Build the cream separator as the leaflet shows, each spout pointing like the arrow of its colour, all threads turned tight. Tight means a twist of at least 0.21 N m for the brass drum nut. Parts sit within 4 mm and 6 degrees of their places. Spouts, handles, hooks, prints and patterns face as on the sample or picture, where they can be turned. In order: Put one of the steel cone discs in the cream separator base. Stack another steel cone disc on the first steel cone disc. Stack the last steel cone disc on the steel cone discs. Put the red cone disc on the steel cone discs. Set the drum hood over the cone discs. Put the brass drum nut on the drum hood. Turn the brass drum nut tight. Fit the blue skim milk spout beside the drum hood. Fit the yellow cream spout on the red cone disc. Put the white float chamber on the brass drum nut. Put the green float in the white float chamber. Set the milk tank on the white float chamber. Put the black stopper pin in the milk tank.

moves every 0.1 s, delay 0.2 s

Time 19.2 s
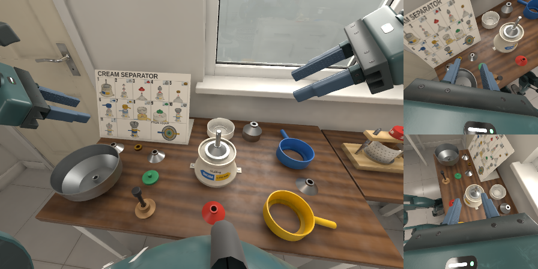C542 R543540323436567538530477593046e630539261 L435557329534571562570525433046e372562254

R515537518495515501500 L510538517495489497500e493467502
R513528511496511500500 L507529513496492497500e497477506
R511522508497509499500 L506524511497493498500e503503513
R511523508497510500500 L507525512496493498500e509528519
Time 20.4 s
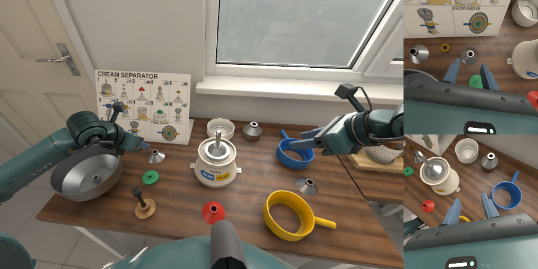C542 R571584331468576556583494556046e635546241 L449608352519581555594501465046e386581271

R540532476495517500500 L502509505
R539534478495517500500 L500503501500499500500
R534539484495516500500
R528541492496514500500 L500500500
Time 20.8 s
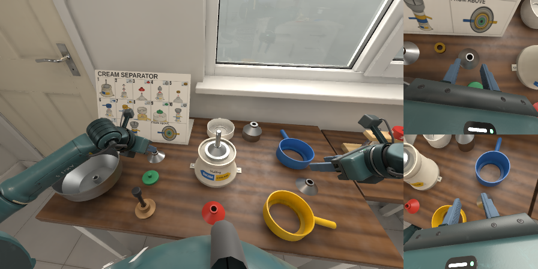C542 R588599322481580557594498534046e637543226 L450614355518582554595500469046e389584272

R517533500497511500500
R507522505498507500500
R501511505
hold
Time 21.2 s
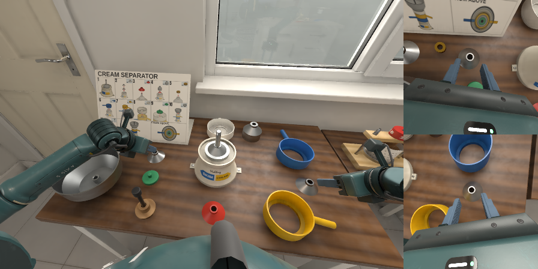C542 R596612321490583555598500518046e636544227 L450614355518582554595500469046e389584272

hold
hold
hold
L501507505
L503515510
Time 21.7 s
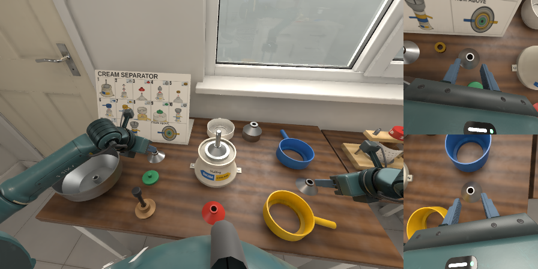C542 R596613321490583555598500518046e636545228 L450614355518582554595500469046e389584272

L506524516500501500500
L506528518
L505524515
L504515510
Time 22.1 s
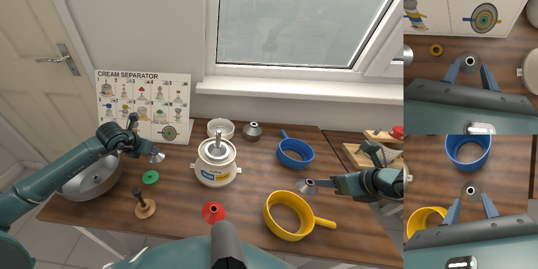C542 R596613321490583555598500518046e636545228 L452623361518582554595500468046e394588274

L502507505
hold
hold
L500500499500500500460
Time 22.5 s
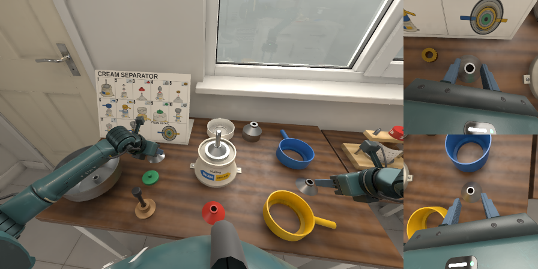C542 R596613321490583555598500518046e636545228 L453627364518582554595500468046e396590276

L500500500500500500460
L499500500500500500460
hold
L500500500
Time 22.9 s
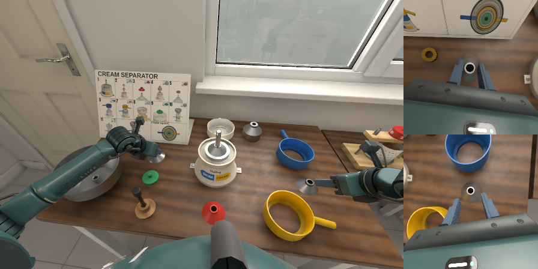C542 R596613321490583555598500518046e636545228 L453627364518582554595500468027e396590275

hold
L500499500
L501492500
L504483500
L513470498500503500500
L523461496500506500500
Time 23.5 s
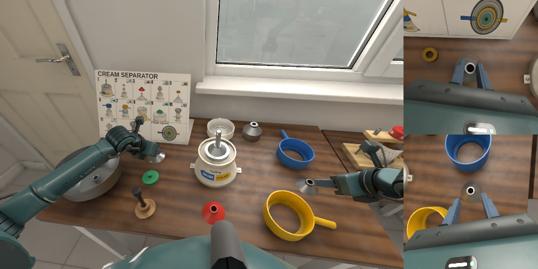C542 R596613321490583555598500518046e636545228 L453625364518582554595500468026e396589276

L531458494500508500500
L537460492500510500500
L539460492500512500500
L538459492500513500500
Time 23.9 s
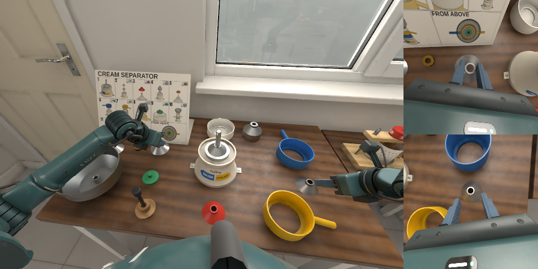C542 R596613321490583555598500518046e636545228 L463609362523582553592500460026e400586284

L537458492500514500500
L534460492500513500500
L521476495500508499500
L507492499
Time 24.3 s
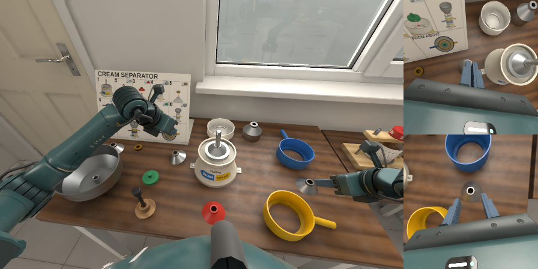C542 R596613321490583555598500518046e636545228 L479591358532582547582501443000e408582296

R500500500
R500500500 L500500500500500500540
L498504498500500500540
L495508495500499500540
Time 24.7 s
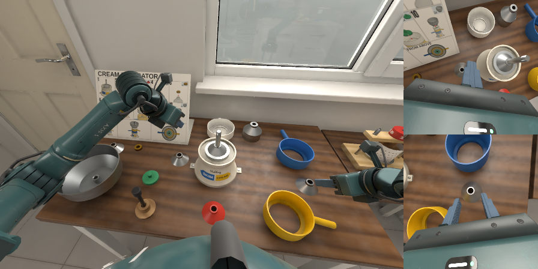C542 R596613321490583555598500518046e637545228 L483587358535582546579500439000e410581297

L491520493500498500538
L488532492500496500500
L484540489500495500500
L482539487500494500500
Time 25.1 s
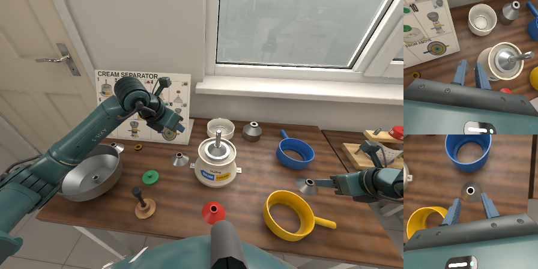C542 R596613321490583555598500518046e636545228 L480593355534582546580500441030e405584292

L486536490500495500500
L492533497500496500500
L499526503500497500500
L502518506
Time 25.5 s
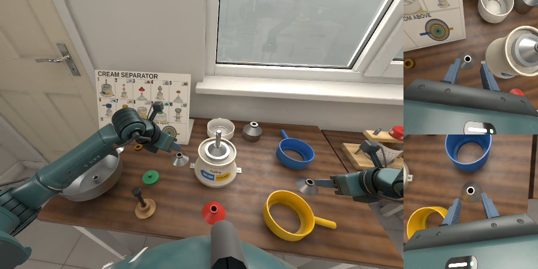C542 R596613321490583555598500518046e637545228 L474609351531582549585500447046e400589282

L503509505
L501503502
hold
hold
